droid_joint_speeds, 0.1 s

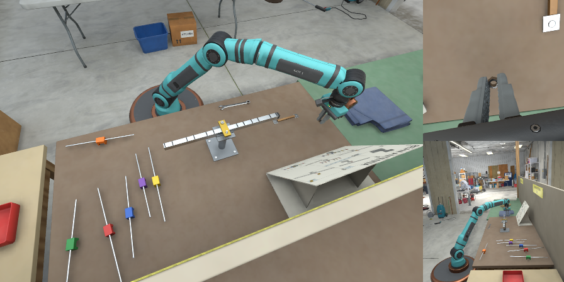R joints -38 34 57 0 89 -49, 790 572 60, 0 0 -100, -100 5 0, 12. Camera 1066 -164 788, -46 25 -85, 44 90 3

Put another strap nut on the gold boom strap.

[0.12, -0.21, 0.11, -0.06, 0.16, -0.32, 1.00]
